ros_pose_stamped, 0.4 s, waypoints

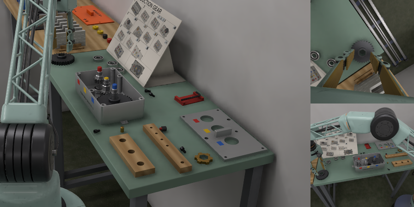R 993 -351 76, 0 0 -100, 70 71 0, 62. Base. Camera -1006 161 869, 80 -39 -46, -41 -91 5
pose: {position: {x: 0.9927, y: -0.3515, z: 0.0755}, orientation: {x: -0.379, y: -0.926, z: -0.001, w: 0.001}}
gripper: {position: 0.0624}
base: {forward: 0.0000, left: 0.0000, turn_left: 0.000}

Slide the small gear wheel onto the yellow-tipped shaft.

pose: {position: {x: 0.9927, y: -0.3504, z: 0.0425}, orientation: {x: -0.379, y: -0.926, z: -0.002, w: 0.001}}
base: {forward: 0.0001, left: 0.0000, turn_left: 0.000}
